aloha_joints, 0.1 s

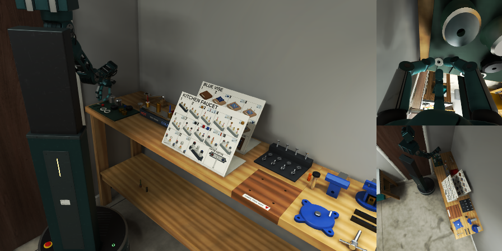R joints 15 31 64 35 -79 141, 542 -37 49, -22 22 -95, -88 -47 10, 21, tips 0 -19 153, 16 9 153, -16 9 153. Torso joints 833. Base. Camera -1285 -526 791, 89 -6 -45, -4 -100 5
[0.263, 0.533, 1.111, 0.606, -1.372, 2.467, 0.15, 0.000, -0.019, 0.153, 0.016, 0.009, 0.153, -0.016, 0.009, 0.153, 0.833, 0.000, 0.000, 0.000]

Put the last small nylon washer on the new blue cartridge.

[0.274, 0.585, 1.001, 0.648, -1.401, 2.443, 0.15, 0.000, -0.019, 0.153, 0.016, 0.009, 0.153, -0.016, 0.009, 0.153, 0.833, 0.000, 0.000, 0.000]
